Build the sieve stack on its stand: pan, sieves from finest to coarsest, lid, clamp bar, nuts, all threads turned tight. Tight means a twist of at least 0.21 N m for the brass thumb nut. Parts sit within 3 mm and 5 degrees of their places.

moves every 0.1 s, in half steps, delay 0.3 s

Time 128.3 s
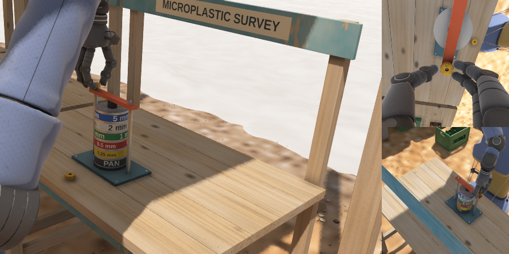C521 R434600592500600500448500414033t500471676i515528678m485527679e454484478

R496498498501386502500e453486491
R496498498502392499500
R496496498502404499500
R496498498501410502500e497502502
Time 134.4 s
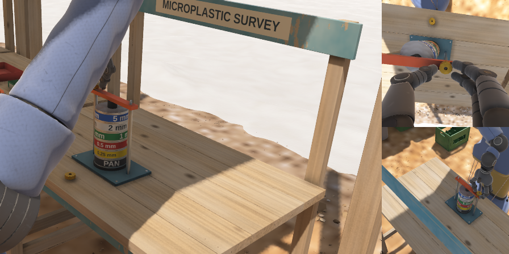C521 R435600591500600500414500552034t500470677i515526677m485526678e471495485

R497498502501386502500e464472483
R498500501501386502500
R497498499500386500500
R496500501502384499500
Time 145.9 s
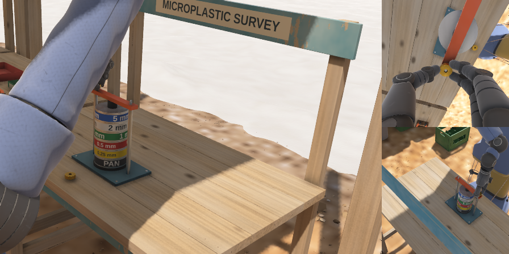C521 R434601591500600500441500420019t500477675i515518678m485520678e475499487

R499496506502606499500
R499494506502608499500e521530517
R499494506500606500500
R499494506500604500500
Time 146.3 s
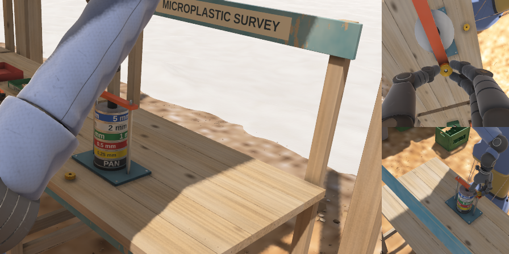C521 R434601591500600500404500472019t500477675i515518678m485520678e480504490

R501494504501598497500e514524514
R501494504501594497500e498500501
R499494503502588499500e497496499
R501494502500588500500
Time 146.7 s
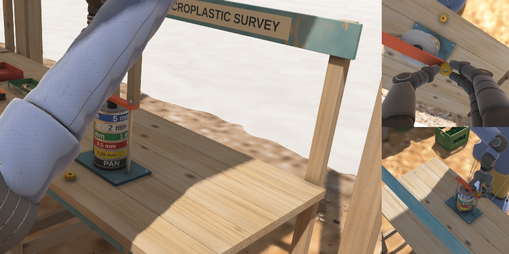C521 R434602590500600500415500552019t500477675i515518678m485519678e485511494

R501494502500588500500e497498499
R501494502500582500500e478470486
R500494500501564497500e472460480
R500494500502536499500t500523491i500481492m500480492
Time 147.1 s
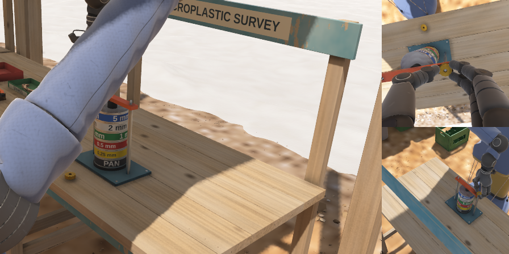C521 R434602591499600500461500592019t500476675i515517678m485519677e485511494

R497498499500488500500e510514508
hold
hold
hold
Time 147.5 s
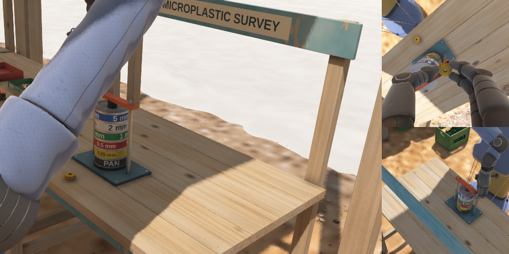C521 R434602591500600500483500599019t500476675i515517678m485519677e483507492

hold
R497498499500516500500e491488494
R497498499500530500500e481476486
R496498498500522500500
hold
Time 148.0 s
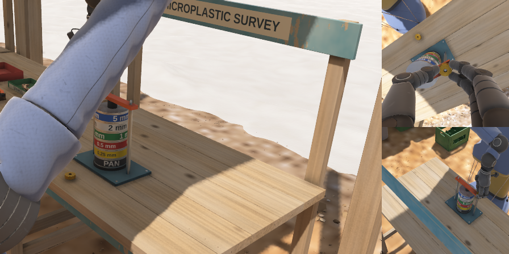C521 R434602591500600500480500598019t500476675i515517678m485518677e482507491

hold
R497498499499502498500t500517494i500485495m500484494e492494498
R497496499t500506498i500495498m500495498e488488496
Rt500499500i500501500m500501500e492492498
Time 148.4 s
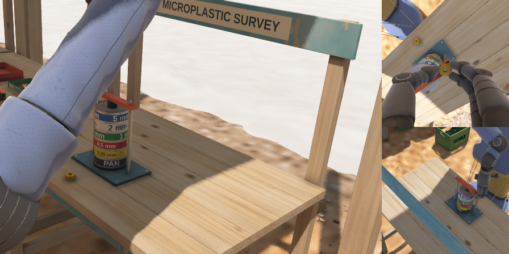C521 R434602591499600500493500600019t500476675i515517678m485519678e481504490

Rt500498500i500502500m500502500
Rt500497500i500503500m500502500
Rt500496500i500504500m500503500
Rt500493500i500512499m500509499
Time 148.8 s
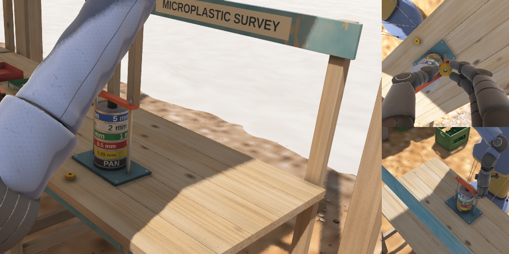C521 R434601591500600500493500600022t500475676i515518678m485520678e478502489

Rt500495501i500512500m500508500
Rt500499501i500508500
Ri500502500
R496494501e498498497
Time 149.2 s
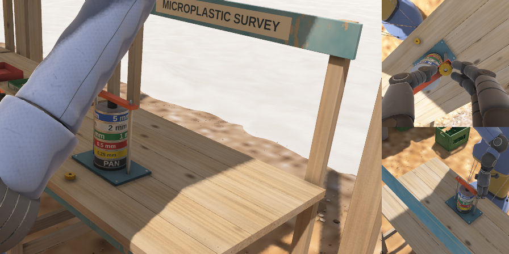C521 R434601591500600500494500600037t500468676i515528678m485528678e478502489

R496488498e489488491
R495480496500496500500e483480485
R496478493500490500500e484478484
R493476490500484500500e489478483
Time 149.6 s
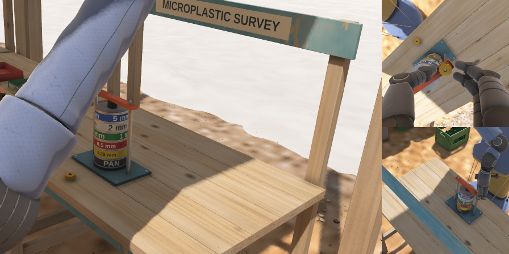C521 R434600591500600500494500600039t500469677i515530678m485530678e477500488

R494478484500478500500e495482482
R494476480500470500500e497482478
R490478475500462500500e497480473
R489482469500454500500
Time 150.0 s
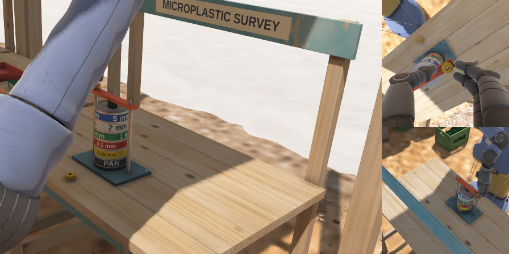C521 R433596589500600500483500599039t500469677i515530678m485530678e473495484

R489486466500448500500
R488494465500444500500e515488476
R487500463500442500500
R488506465500442500500
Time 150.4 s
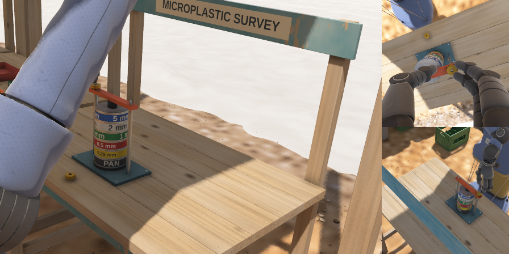C521 R432592583500600500453500588039t500469677i515530678m485530678e473490477

R488506465500442500500
R488510465500442500500
R489512466500442500500e499484474
R489516466500440500500
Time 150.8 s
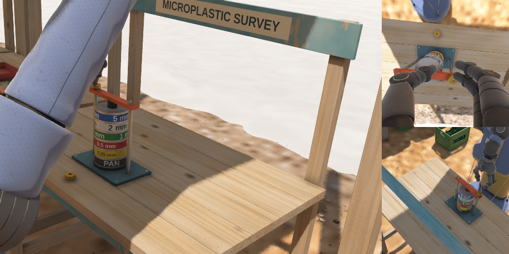C521 R430593575500600500420500560039t500469677i515530678m485530678e475487472

R488518467500440500500
R489520469500442500500
R489520469500442500500
R489520469500442500500e499490481
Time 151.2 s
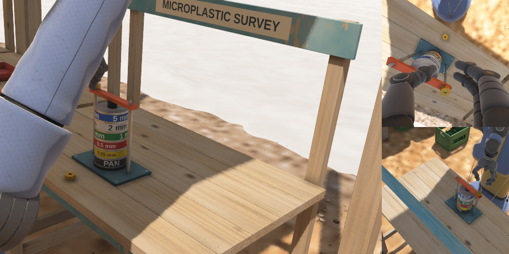C521 R428596569500600500404500526039t500469677i515530678m485530678e474484467

R492520470500442500500e495488482
R492522470500442500500e498490482
R490522468500440500500
R489524469500440500500
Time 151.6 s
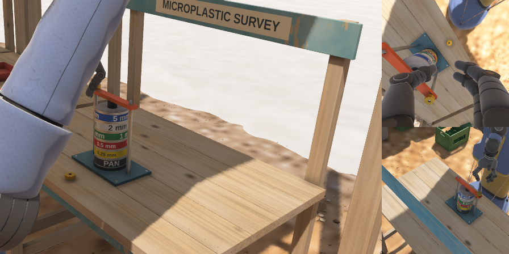C521 R426601562500600500402500478039t500469677i515530678m485530678e473481462

R490524471500444500500
R490532475500450500500e499498496
R492542477500452500500e499500503
R493552483500460500500e505508514
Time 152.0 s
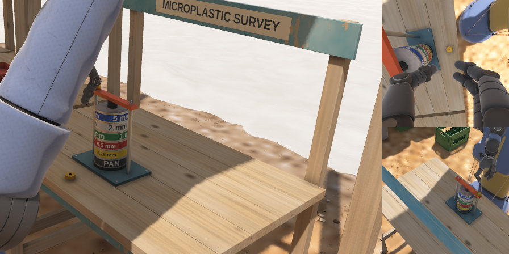C521 R425606555500600501420500440039t500469677i515530678m485530678e473479458

R494562484500468500500e510516525
R495574489500476500500e512524535
R494582492500482500500e515530543
R496588493500488500500e516536552
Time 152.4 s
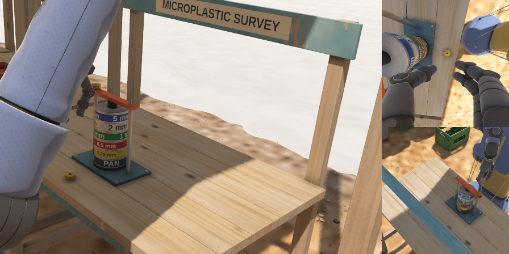C521 R424615552500600500440500420039t500469677i515530678m485530678e472478459

R498588497e517540554
R497582499e515540550
R496572501e511538545
R497554499e512530535
